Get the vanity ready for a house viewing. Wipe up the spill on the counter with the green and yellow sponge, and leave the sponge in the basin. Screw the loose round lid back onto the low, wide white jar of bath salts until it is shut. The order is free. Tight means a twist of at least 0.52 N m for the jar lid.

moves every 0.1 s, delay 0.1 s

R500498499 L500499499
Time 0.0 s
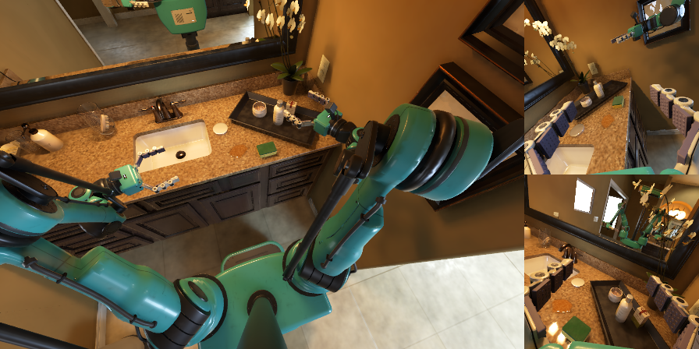C562 R533626391433507574573494568116e550550284 L424644340585507552551512415116e414564268

R500501499 L500501499
R500506499e500508502 L500506499e499509501
R501515499e500517502 L500515499e500517501
R501524499e501525503 L501524499e499525502
R501529499e503528506 L501529499e497530503
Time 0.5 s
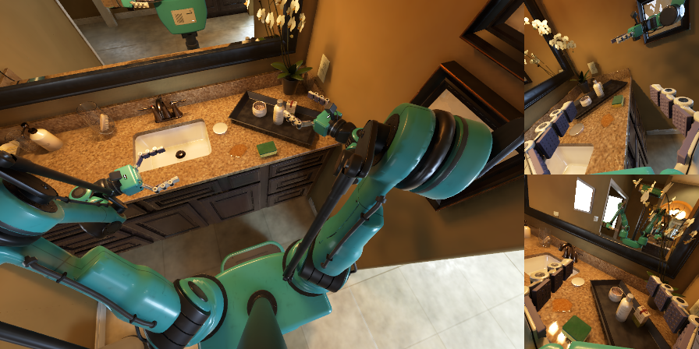C562 R533626391433507574573494568116e550550285 L424644340585507552551512415116e414564269

R500530499e502529506 L501530499e497530503
R500528499e501528504 L500528499e498529502
R500525498e500527502 L500525498e499527501
R500525498e500527501 L500525498e500527500
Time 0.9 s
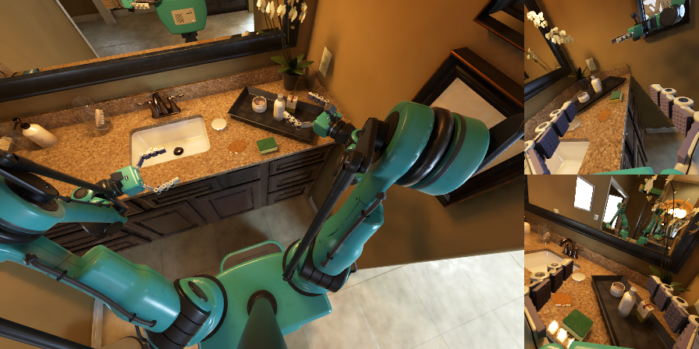C562 R533628391433507574573494568116e551551286 L424646340585507552551512415116e413565269

R500524498e499527499 L500524498e501526500
R501524499e500527501 L500524499e500527501
R501524499e500527500 L500524500e501527500
R501522499e499526497 L501522499e502526499
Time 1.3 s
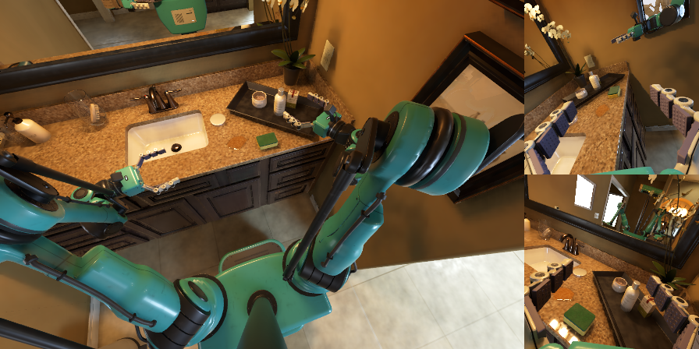C562 R533628391433507574573494568116e551551286 L424645340585507552551512415116e413565269

R500516499e497522495 L501516499e504520498
hold
hold
hold
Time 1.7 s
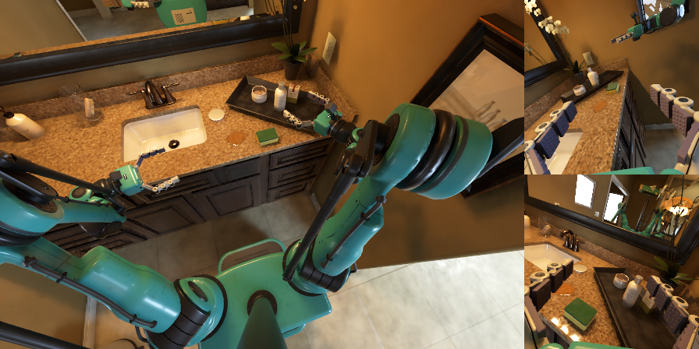C562 R533626391433507573573494568116e550550284 L424644340585507552551512415116e414564268

hold
hold
hold
L508501505499500503500
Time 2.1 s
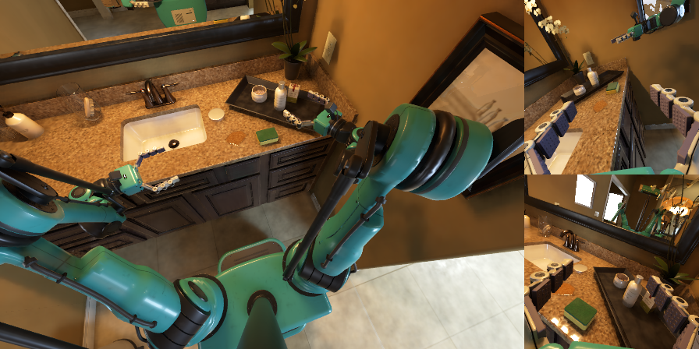C562 R533626391433507574573494568116e550550285 L424644340585507552551512415116e414564268

L518504513497501506496
L532507525494502510500
L542510533492502513493
L549511539491502516500
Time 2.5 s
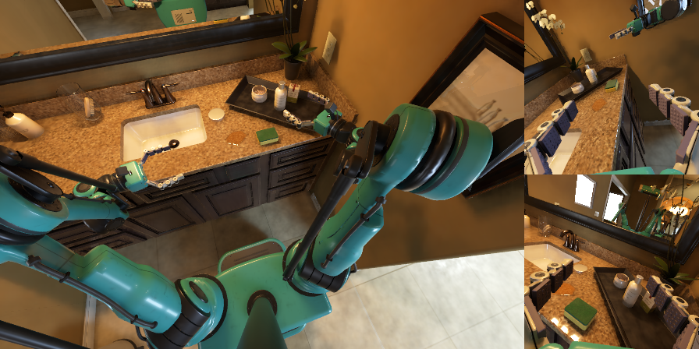C562 R533626392433507574573494568116e550550285 L429645344585513551549512414112e418562269

L551513541490502518500
L553513542490502518500
L553513542490502518495
L553512542490502518500
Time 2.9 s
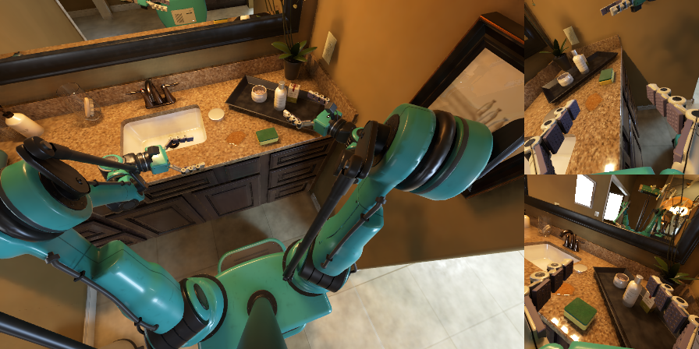C562 R533626391433507574573494568116e550550284 L443649355583531546545511411109e430558271

L552512542490502518497
L553512542490502518500
L553513543490502518497
L553513543490502518500
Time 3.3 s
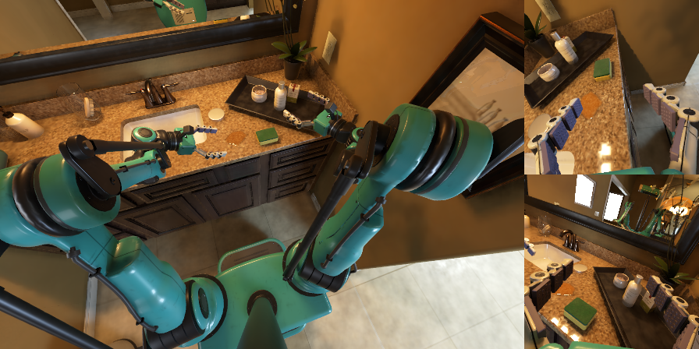C562 R533626391433507574573494568116e550550284 L463654371575555537539509408101e440557273

L552512543491502518500
L552512543491502518500
L552512542491502518495
L551514541490502517500
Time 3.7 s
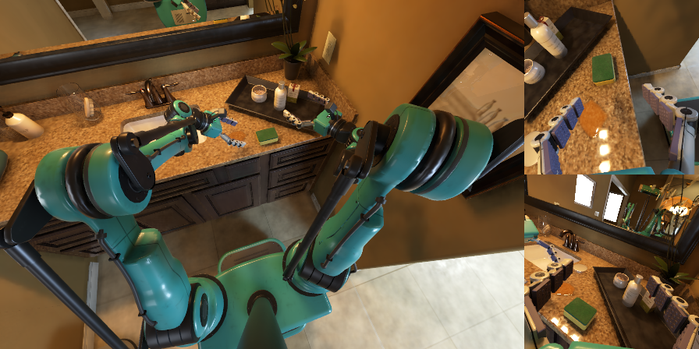C562 R533626391433507574573494568116e550550284 L480659385563573527534505406099e449560280

L548517537491502517500
L539520528492502514500
L528521518494501512500
L515515508
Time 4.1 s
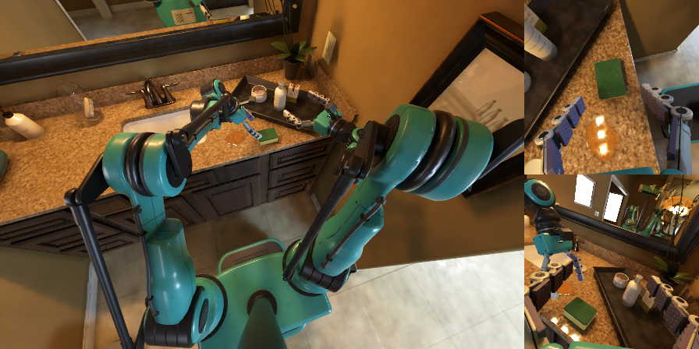C562 R533626391433507574573494568116e549550284 L496665398548586516531501405094e458568291

hold
hold
hold
hold
